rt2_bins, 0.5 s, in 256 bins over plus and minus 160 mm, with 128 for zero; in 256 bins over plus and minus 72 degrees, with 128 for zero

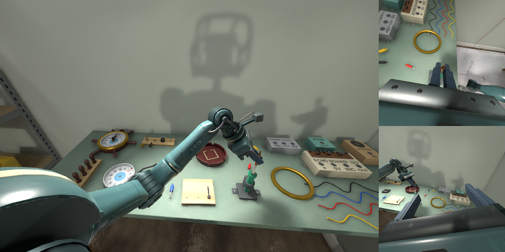R 323 -340 378, 87 48 -7, 47 -80 37, 110. L 534 2 193, 20 -68 -71, -96 -29 1, 8. Base. Head 28 34. Camera 108 42 567, 73 39 -55, 47 -88 0

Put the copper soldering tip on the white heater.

0 128 128 128 128 128 128 0 128 128 107 128 128 128 255 128 128 128 128 128
